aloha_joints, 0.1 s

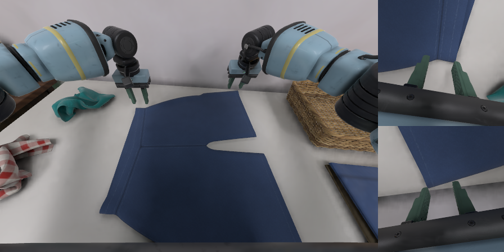R joints 130 19 -98 48 -91 71 -150, 761 -210 62, 32 1 -95, -1 100 1, 40. L joints 133 25 -100 64 99 -87 39, 658 196 60, 0 1 -100, 0 100 1, 40. Torso joints 270. Base. Head 0 50. Camera 232 0 406, 64 0 -77, 0 -100 0
[2.320, 0.430, -1.749, 1.123, 1.724, -1.515, 0.678, 0.36, 2.267, 0.333, -1.713, 0.838, -1.593, 1.244, -2.621, 0.37, 0.270, 0.000, 0.000, 0.000, -0.002, 0.872]

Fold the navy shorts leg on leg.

[2.298, 0.433, -1.751, 1.123, 1.711, -1.497, 0.677, 0.36, 2.242, 0.305, -1.711, 0.779, -1.593, 1.226, -2.650, 0.37, 0.270, 0.000, 0.000, 0.000, -0.002, 0.872]
